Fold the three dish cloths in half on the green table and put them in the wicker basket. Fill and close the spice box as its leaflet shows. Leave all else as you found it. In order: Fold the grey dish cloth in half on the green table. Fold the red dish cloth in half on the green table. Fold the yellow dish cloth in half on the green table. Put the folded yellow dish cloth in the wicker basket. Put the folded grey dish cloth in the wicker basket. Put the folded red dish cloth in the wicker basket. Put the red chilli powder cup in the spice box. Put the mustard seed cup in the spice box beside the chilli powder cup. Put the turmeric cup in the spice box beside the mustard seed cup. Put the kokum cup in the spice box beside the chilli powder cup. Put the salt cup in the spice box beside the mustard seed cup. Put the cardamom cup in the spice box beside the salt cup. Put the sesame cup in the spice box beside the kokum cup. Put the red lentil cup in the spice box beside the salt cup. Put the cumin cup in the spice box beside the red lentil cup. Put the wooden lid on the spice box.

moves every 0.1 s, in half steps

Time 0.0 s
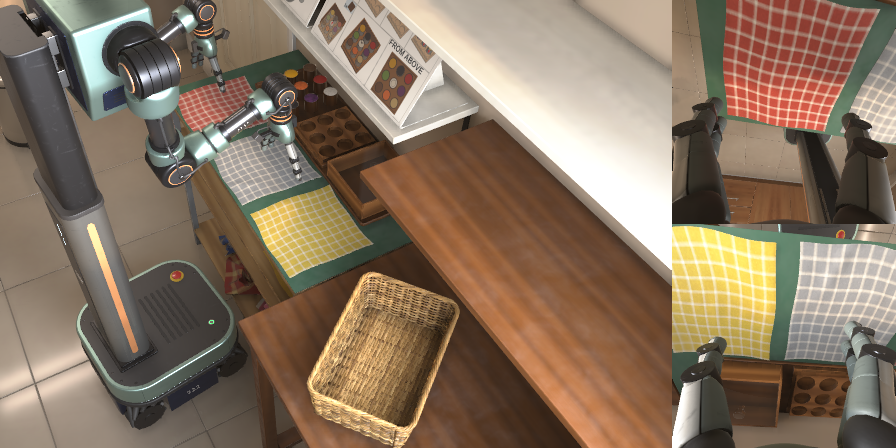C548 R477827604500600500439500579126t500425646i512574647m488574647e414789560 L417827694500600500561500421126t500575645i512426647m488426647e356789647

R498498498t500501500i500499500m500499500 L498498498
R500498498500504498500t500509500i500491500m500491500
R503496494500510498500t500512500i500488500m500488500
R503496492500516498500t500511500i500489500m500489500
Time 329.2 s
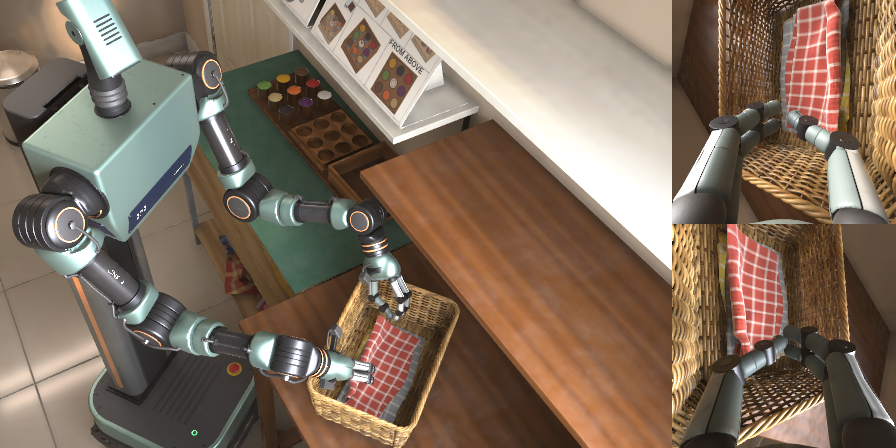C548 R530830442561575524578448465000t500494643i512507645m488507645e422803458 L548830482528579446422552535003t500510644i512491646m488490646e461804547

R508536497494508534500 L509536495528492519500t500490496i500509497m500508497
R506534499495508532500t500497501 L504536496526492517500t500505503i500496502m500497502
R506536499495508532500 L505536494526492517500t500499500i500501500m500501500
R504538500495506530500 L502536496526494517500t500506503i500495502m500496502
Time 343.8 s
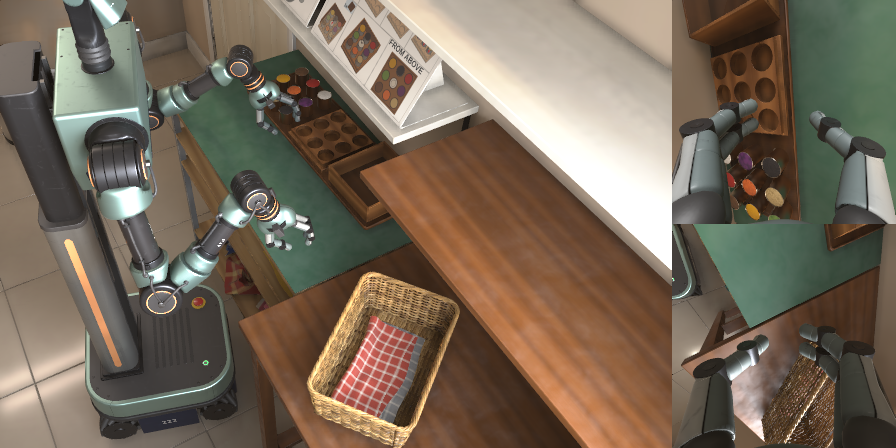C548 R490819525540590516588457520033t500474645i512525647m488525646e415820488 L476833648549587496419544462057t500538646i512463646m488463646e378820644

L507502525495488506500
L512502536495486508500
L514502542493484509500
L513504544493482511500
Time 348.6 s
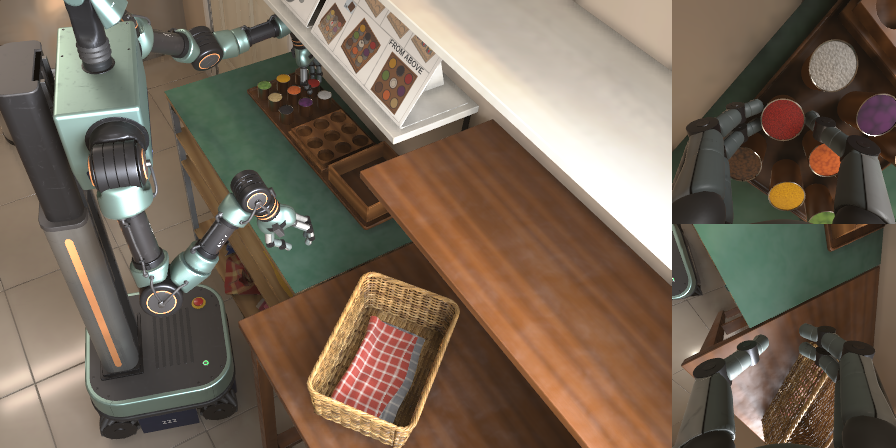C548 R490819526540590516588457520033t500474645i512525647m488525646e415820488 L495851716521597493470500405045t500531645i512469647m488469647e417789674

Lt500497500i500503500m500503500
hold
Lt500494498i500505499m500505499
Lt500488497i500509498m500509498
Lt500487497i500510498m500510498
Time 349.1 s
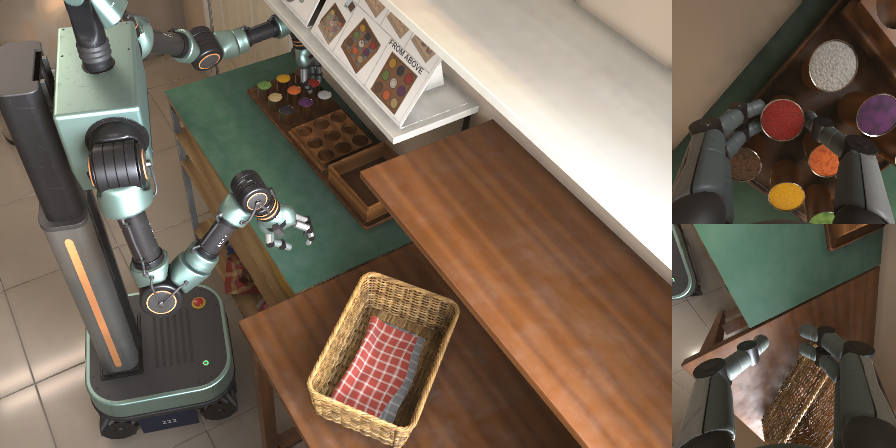C548 R490819526540590516588457520033t500474645i512525647m488525646e415820488 L495851716521597493470500405039t500528645i512472646m488472646e417789674

Lt500487497i500510498m500510498
Lm500511498
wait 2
L498486500
L498474498
L498466498
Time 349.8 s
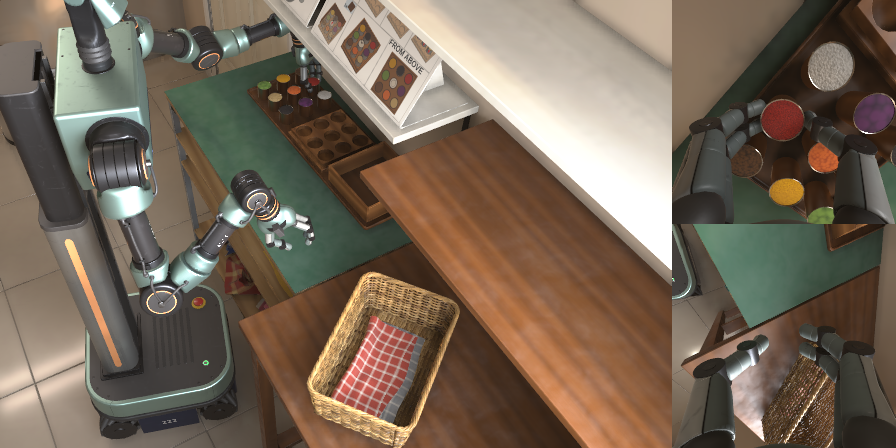C548 R490819526540590516588457520033t500474645i512525647m488525646e415820488 L495849716521597493470500405038t500528645i512472646m488472646e417789675

L498464496
L503460492
L506462487
L513466477
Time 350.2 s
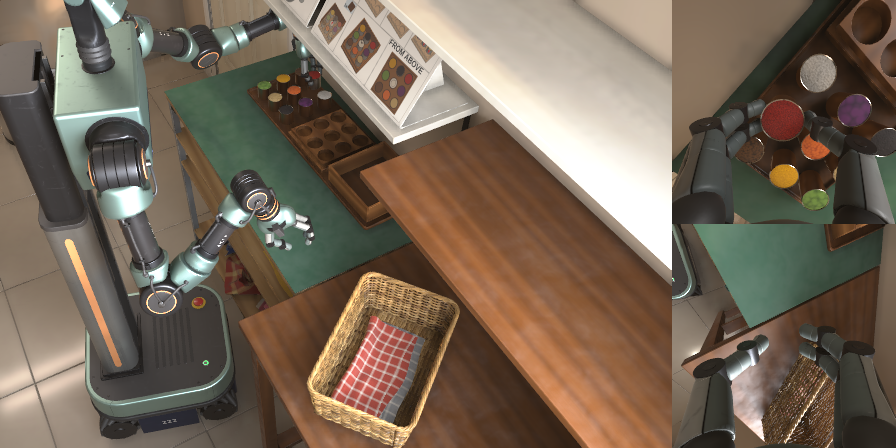C548 R490819526540590516588457520033t500474645i512525647m488525646e415820488 L495841715521597493470500405038t500528645i512472646m488472647e416789675

L518476468500498500500
L521486460
L521492458500498500500
L523496456500498500500
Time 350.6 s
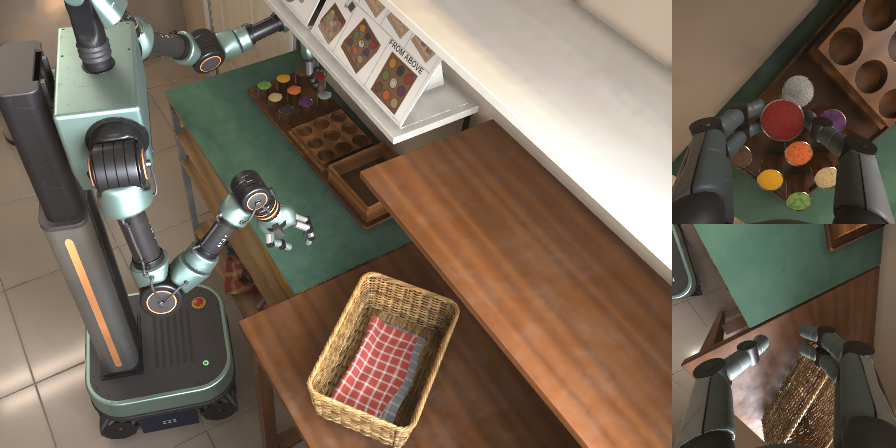C548 R490819526540590516588457520033t500474645i512525647m488525646e415820488 L500838707521597493471500404038t500528645i512472646m488472647e419791672

L525498454
L527496453500498498500
L527496453500496498500
L525498452500496500500
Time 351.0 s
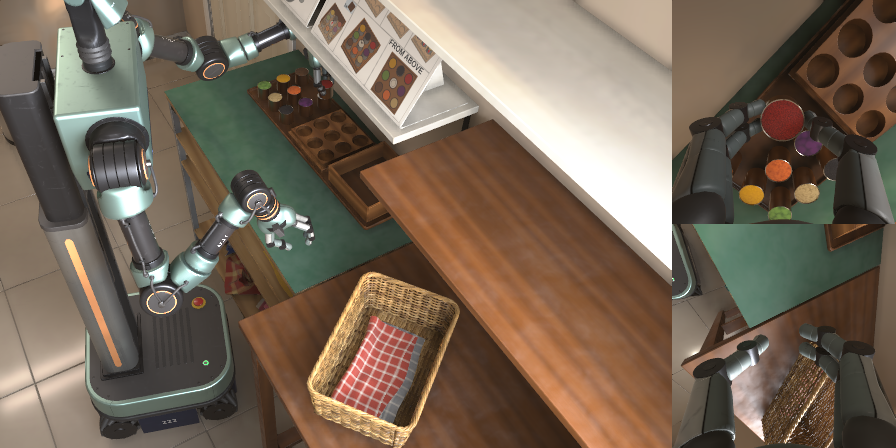C548 R490819526540590516588457520033t500474645i512525647m488525646e415820488 L506838698522597494473500404038t500528645i512472646m488472647e422793666

L528496451
L528496451500498500500
L528496449
L528498451500498500500
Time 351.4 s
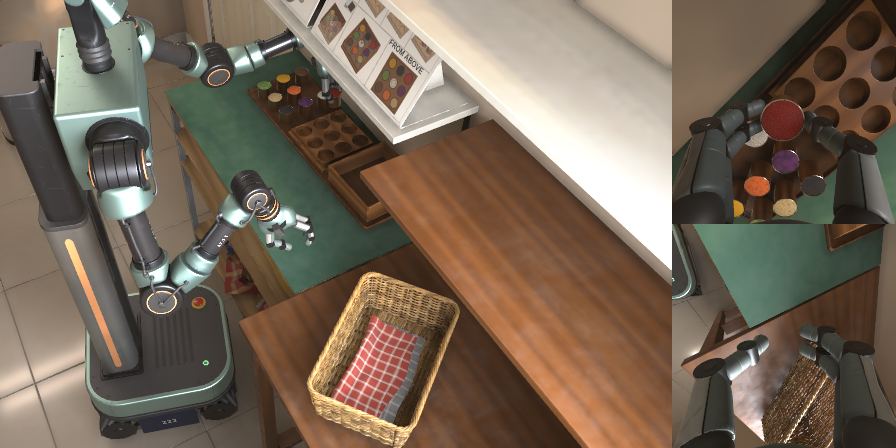C548 R490819526540590516588457520033t500474645i512525647m488525646e415820488 L512838687522597494475500403038t500528645i512472646m488472647e427793660

L528498451500496500500
L527498453
L525496452
L525496454500498498500
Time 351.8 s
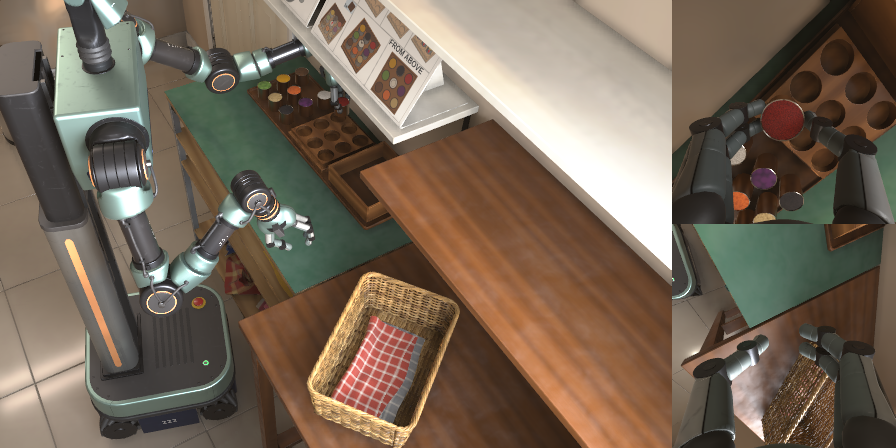C548 R490819526540590516588457520033t500474645i512525647m488525646e415820488 L519838677522597494476500403038t500528645i512472646m488472647e432793653

L525498454
L523498456500498500500
L523496456500496500500
L522496460
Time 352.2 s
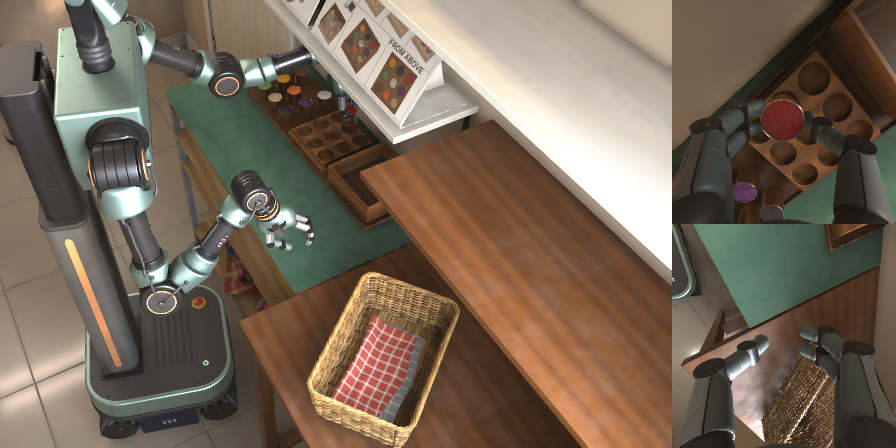C548 R490819526540590516588457520033t500474645i512525647m488525646e415820488 L524838667522597495479500402038t500528645i512472646m488472647e436791647

L521500460
L518504464
L518506468500498500500
L515510471
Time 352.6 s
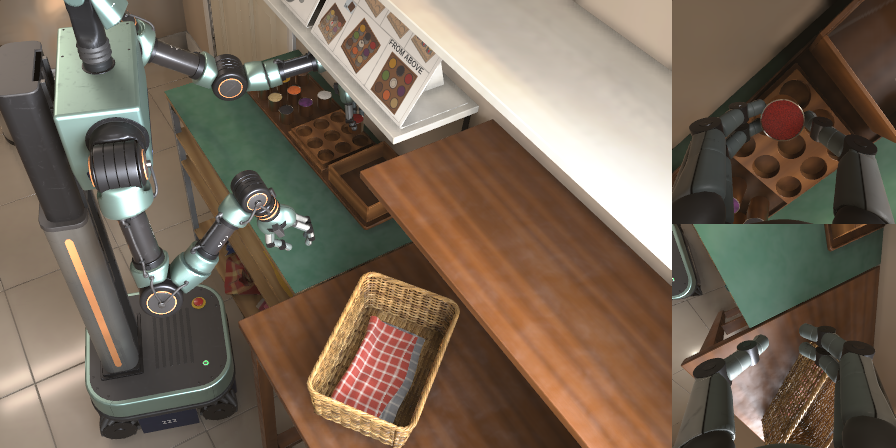C548 R490819525540590516588457520033t500474645i512525647m488525646e415820488 L529839660522597495479500402038t500528645i512472646m488472647e439789642

L513512475
L510514479
L506514485
L501510490
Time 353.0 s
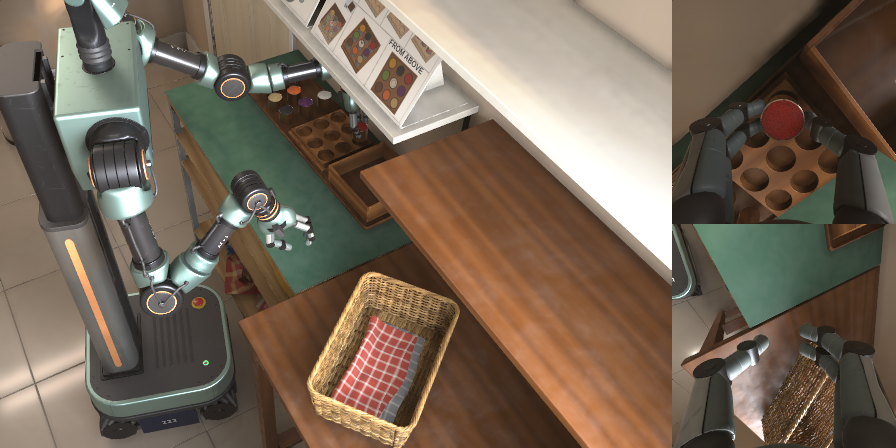C548 R490819525540590516588457520033t500474645i512525647m488525646e415820488 L532843655522597495480500402038t500528645i512472646m488472647e441787639

hold
hold
hold
L500498500
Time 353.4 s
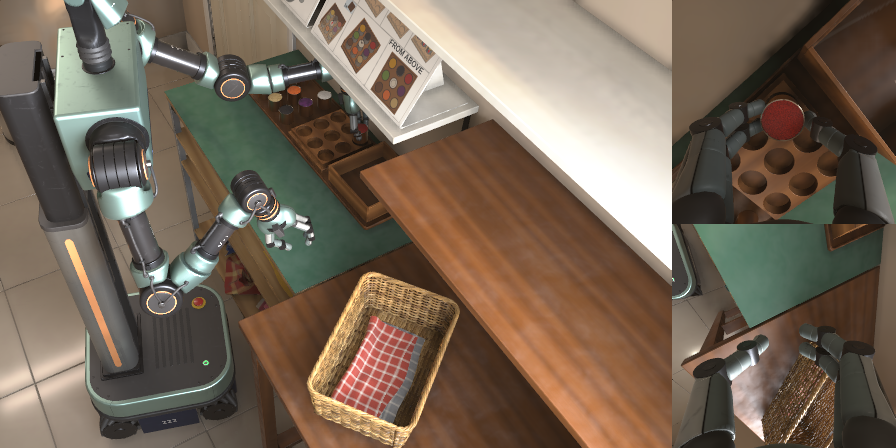C548 R490819525540590516588457520033t500474645i512525647m488525646e415820488 L532844654522597495480500402038t500528645i512472646m488472647e441787639

L504500498
L504502498
L500506498
L498508500
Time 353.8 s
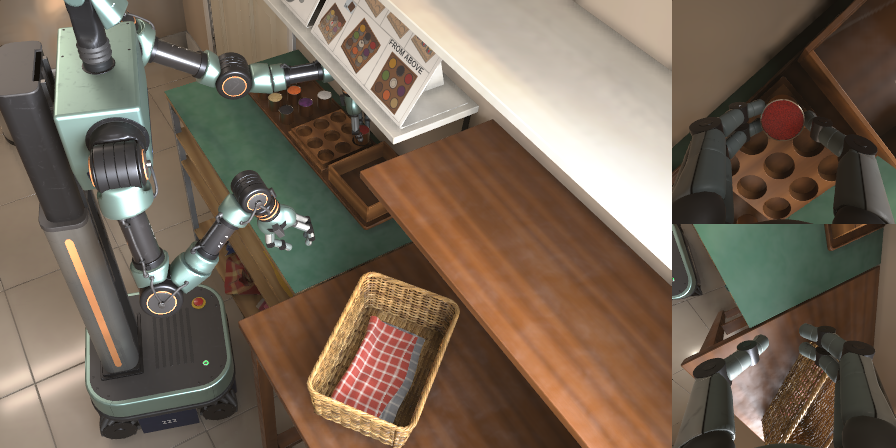C548 R491819525540590516588457520033t500474645i512525647m488525646e415820488 L533845654522597495480500402038t500528645i512472646m488472647e442785639

L496510500
L496510500
L496514500
L498514500
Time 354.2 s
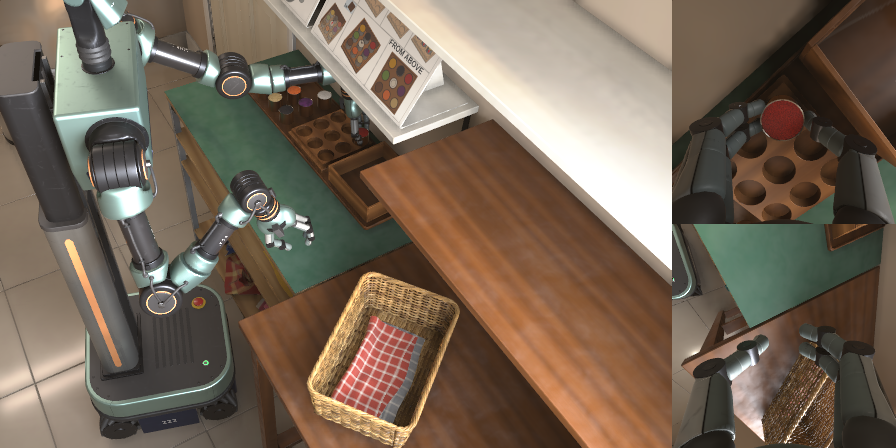C548 R490819525540590516588457520033t500474645i512525647m488525646e415820488 L533848654522597495480500402038t500528645i512472646m488472647e442785639

L498506500
L496506500
hold
hold
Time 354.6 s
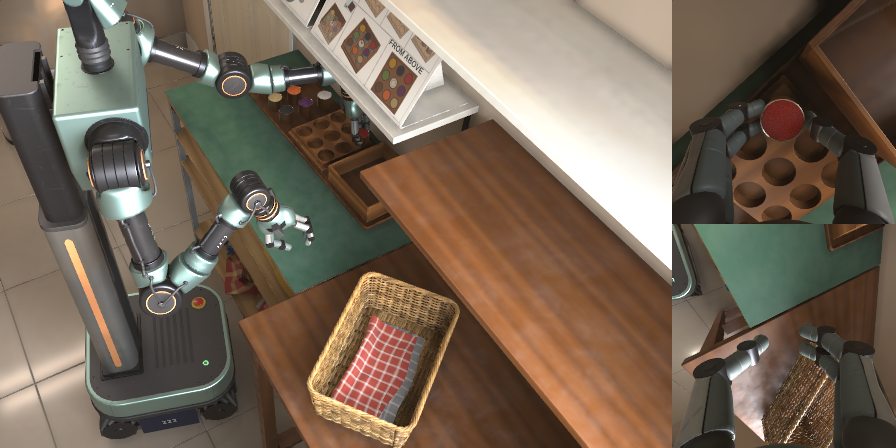C548 R490819525540590516588457520033t500474645i512525647m488525646e415820488 L533848654523597495480500402038t500528645i512472646m488472646e442785639

L498506500
hold
L496506500
Lt500491497i500507498m500508498
L496504500t500497499i500502499m500503499
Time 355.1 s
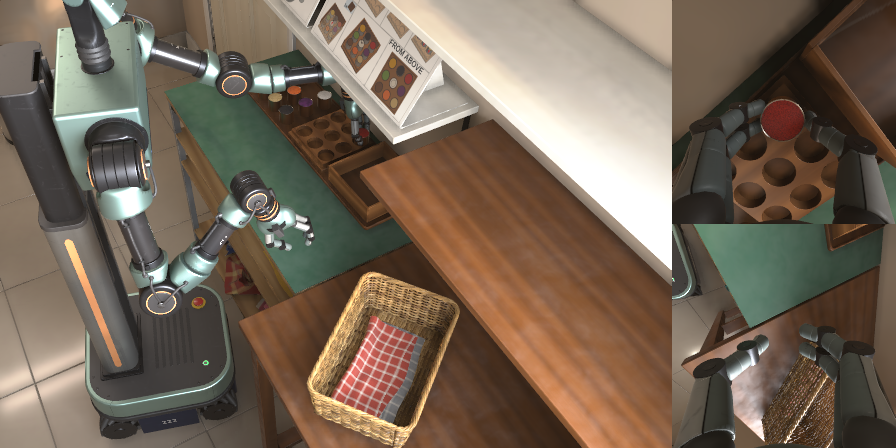C548 R490819525540590516588457520033t500474645i512525647m488525646e415820488 L533848654522597495480500402038t500528645i512473646m488472646e443784639

L496500500t500501500i500499500m500499500
Lt500502500i500498500m500498500
L496498500t500503500i500497500m500497500
Lt500503500i500496500m500496500
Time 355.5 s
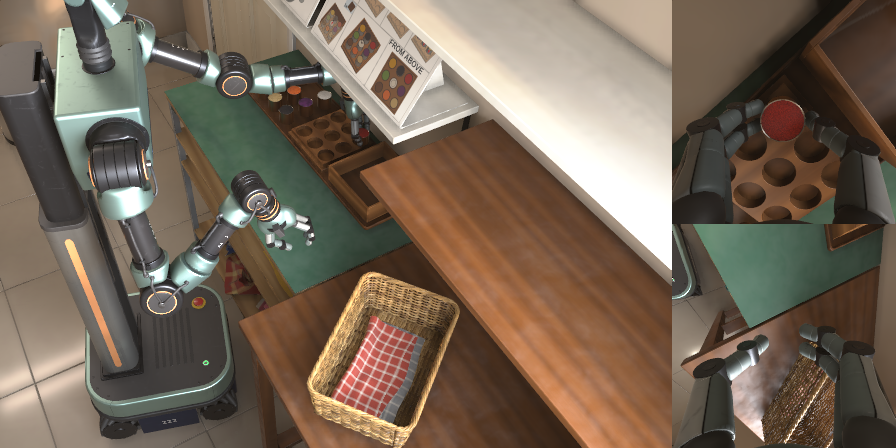C548 R491819526540590516588457520033t500474645i512525647m488525646e415820488 L533848654522597495480500402044t500531645i512470646m488469646e442785639

Lt500503500
Lm500498500
Lt500502500
L498494500
L498488500
L496478500
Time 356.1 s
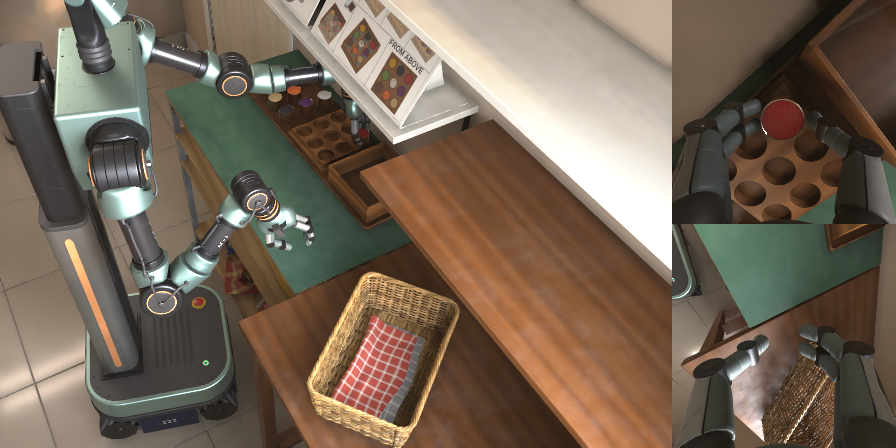C548 R490819525540590516588457520033t500474645i512525647m488525646e415820488 L533847654522597495480500402049t500534645i512467646m488467646e442785639

L492472499
L488468503
L481470508t500504500i500496500m500496500
L472476513
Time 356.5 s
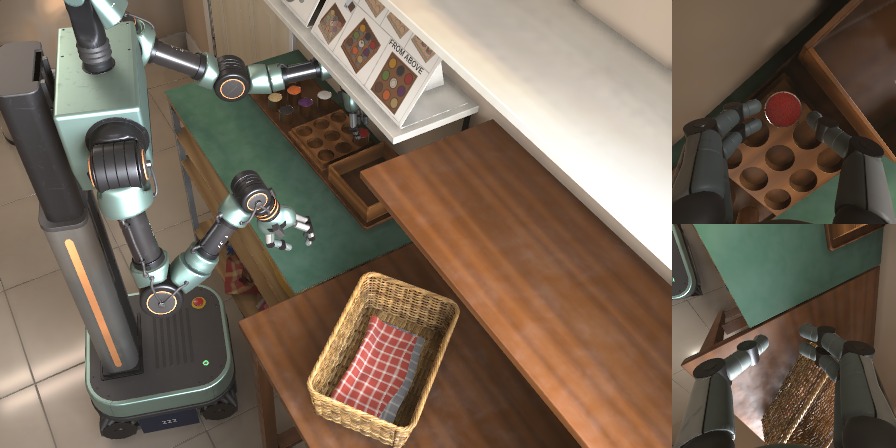C548 R490819525540590516588457520033t500474645i512525647m488525646e415820488 L532842655522597495480500402049t500534645i512467646m488467646e440788639

L466488514
L462494518500502500500
L458496519
L453496521500502500500
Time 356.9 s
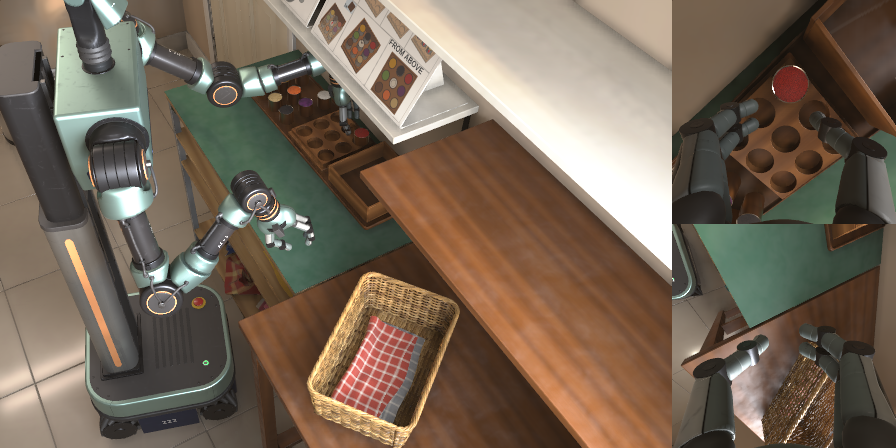C548 R490819525540590516588457520033t500474645i512525647m488525646e415820488 L523840659522597495479500402056t500537645i512464646m488463646e434795641

L451496523500504500500
L449498523
L445498526500502500500
L445498526500502502500
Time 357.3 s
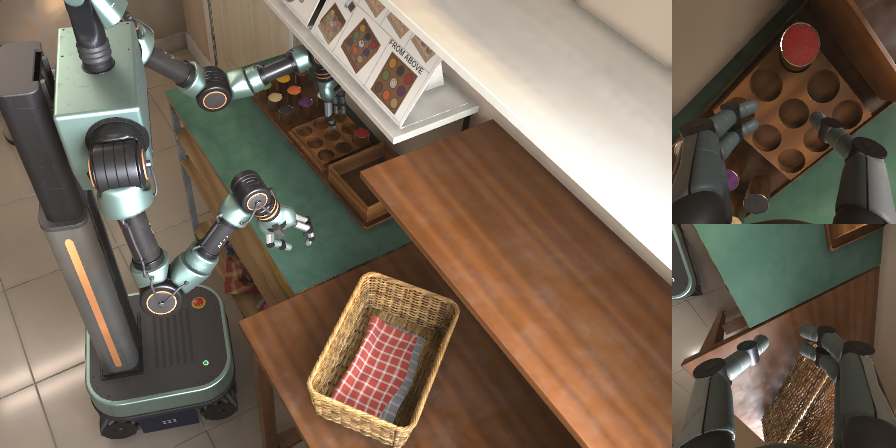C548 R490819525540590516588457520033t500474645i512525647m488525646e415820488 L513840664523597495477500403057t500538645i512464646m488463646e425802646

L445498526500504502500
L445498526500504500500
L445498526
L445500526500502500500
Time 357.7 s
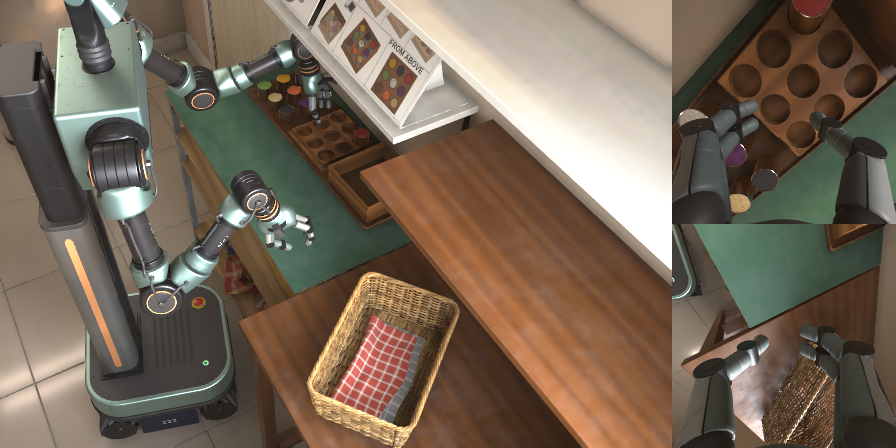C548 R490819526540590516588457520033t500474645i512525647m488525646e415820488 L501839670522597494475500403057t500538645i512464646m488463646e415807652

L445502526500504500500
L445502524
L445504526500504502500
L449504525
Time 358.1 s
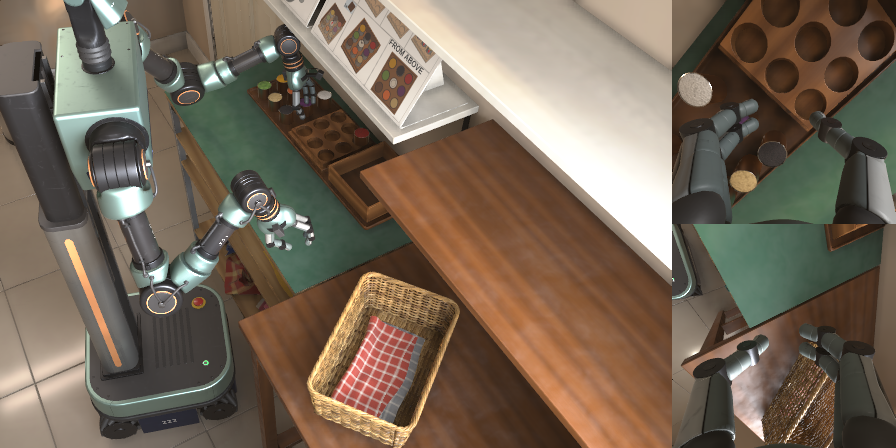C548 R490819526540590516588457520033t500474645i512525647m488525646e415820488 L489840675522597494472500404057t500538645i512464646m488463646e403809660

L453506521500502500500
L456506519500502500500
L458508519500502500500
L462512518500502500500
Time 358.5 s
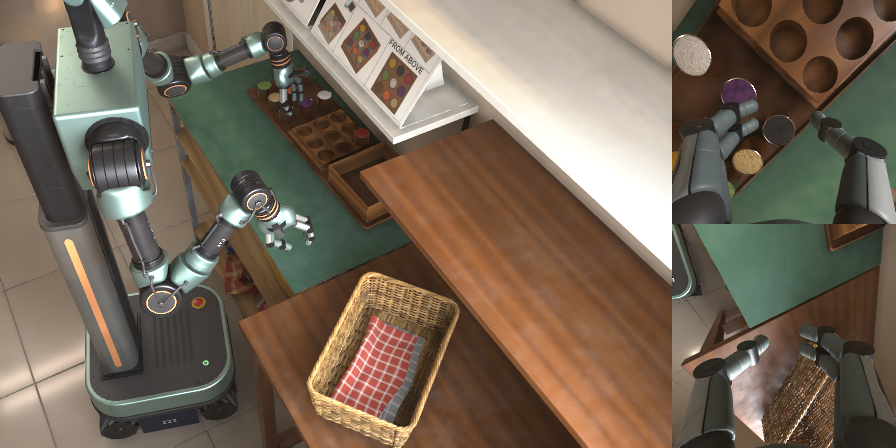C548 R490819526540590516588457520033t500474645i512525647m488525646e415820488 L481842679521597494471500404057t500538645i512464646m488463646e393808667

L464518516
L477522510
L487526505
L494528501
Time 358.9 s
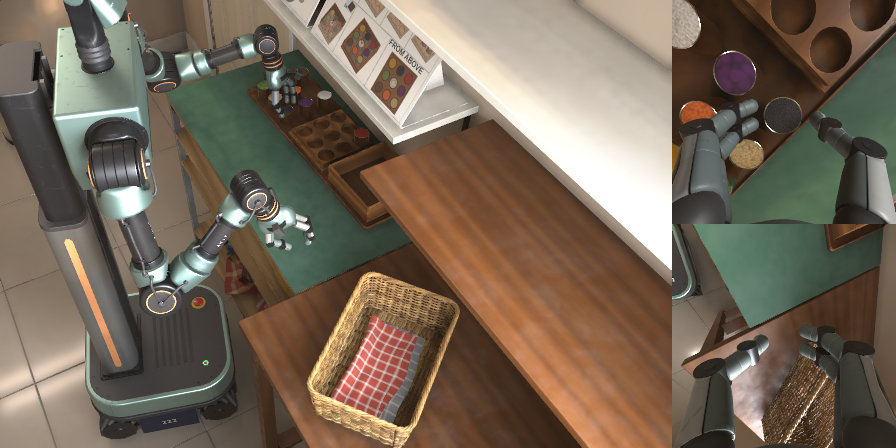C548 R490819526540590516588457520033t500474645i512525647m488525646e415820488 L475846682521597493470500405057t500538645i512464646m488463646e386808670

L498526500
L498516498
hold
hold
